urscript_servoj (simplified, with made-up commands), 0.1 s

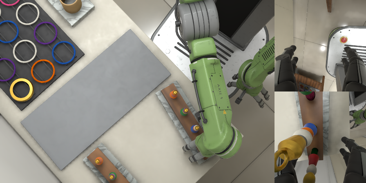R joints -47 17 43 34 142 116 31, 437 184 817, 0 0 -100, -92 39 1, 116, tips 18 -66 147, 18 66 147, -18 66 147, -18 -66 147. L joints -9 -26 7 58 150 50 -81, 141 239 464, -2 20 -98, 0 -98 -20, 126, tips 18 74 147, 18 -74 147, -18 -74 147, -18 74 147. Torso joints 707. Base. Camera 589 38 2146, -11 -9 -99, -59 81 0
right: servoj([-0.8156, 0.2978, 0.7561, 0.5981, 2.4720, 2.0253, 0.5432])
right: rq_move(20)
right: set_thumb([0.018, -0.066, 0.147])
right: set_index([0.018, 0.066, 0.147])
right: set_middle([-0.018, 0.066, 0.147])
right: set_ring([-0.018, -0.066, 0.147])
left: servoj([-0.1551, -0.4601, 0.1199, 1.0113, 2.6157, 0.8660, -1.4126])
left: rq_move(0)
left: set_thumb([0.018, 0.074, 0.147])
left: set_index([0.018, -0.074, 0.147])
left: set_middle([-0.018, -0.074, 0.147])
left: set_ring([-0.018, 0.074, 0.147])
set_torso([0.707])
set_base([0.000, 0.000, 0.0000])

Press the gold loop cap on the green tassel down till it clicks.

right: servoj([-0.8094, 0.2538, 0.8130, 0.6166, 2.4453, 2.0768, 0.5083])
right: rq_move(21)
right: set_thumb([0.018, -0.065, 0.147])
right: set_index([0.018, 0.065, 0.147])
right: set_middle([-0.018, 0.065, 0.147])
right: set_ring([-0.018, -0.065, 0.147])
left: servoj([-0.1577, -0.4598, 0.1195, 1.0110, 2.6153, 0.8663, -1.4096])
set_base([0.000, 0.000, -0.0001])
